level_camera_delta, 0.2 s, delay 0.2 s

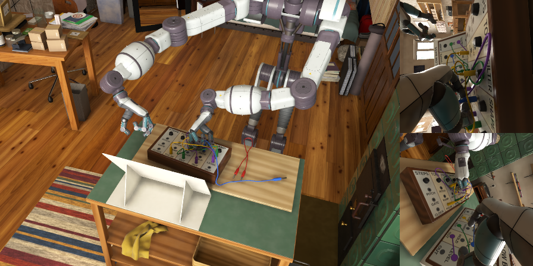R -236 1037 1168, -6 86 -50, 99 0 -12, 35, tips 23 20 140, 23 96 142, 9 54 93. L 77 1133 1197, 41 53 -74, 85 9 53, 2, tips 25 -43 132, 27 -76 135, 8 -54 84. Base. Camera 2044, 3 66 75, 100 -4 0

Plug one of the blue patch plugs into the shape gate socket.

R501502500500500500501i500500500m500500500 L500501500500500500506t498504501i500499501m500499508 B500500500
